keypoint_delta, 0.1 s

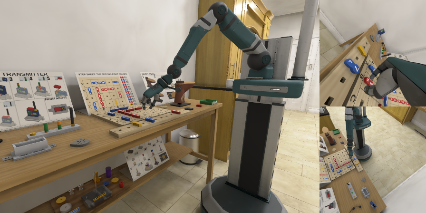R -64 188 852, -26 91 33, -82 -3 -57, 12, tips 15 27 124, 15 66 125, 6 43 75. Base. Camera 250, 0 21 98, 100 -1 0

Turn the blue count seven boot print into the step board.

R520510462483493511482494498t500500500i500500500m500500501 B500500500
